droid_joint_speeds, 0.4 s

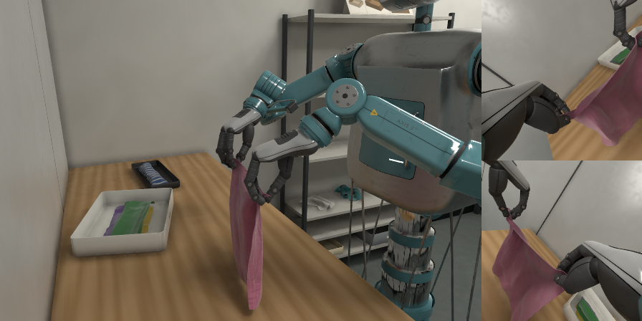R joints 60 31 -57 114 31 -77 54, 526 -68 272, 17 16 -97, 95 24 20, 0, tips 16 46 121, 21 57 124, 4 55 123. L joints 54 35 -46 110 35 -77 40, 552 145 270, 16 -9 -98, -96 23 -18, 0, tips 16 -42 123, 23 -56 125, 5 -55 125. Torso joints 367. Base. Camera 838 723 532, -36 -89 -29, -92 39 -2

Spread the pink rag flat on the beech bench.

[0.08, 0.07, 0.10, -0.16, 0.17, 0.10, -0.14, 1.00, 0.000, 0.000, 0.000, 0.000, 0.000, 0.000, 0.000, 0.000, 0.000, 0.13, -0.23, -0.08, -0.06, -0.32, -0.29, 0.43, 1.00, 0.000, 0.000, 0.000, 0.000, 0.000, 0.000, 0.000, 0.000, 0.000, 0.002, 0.000, 0.000, 0.000]
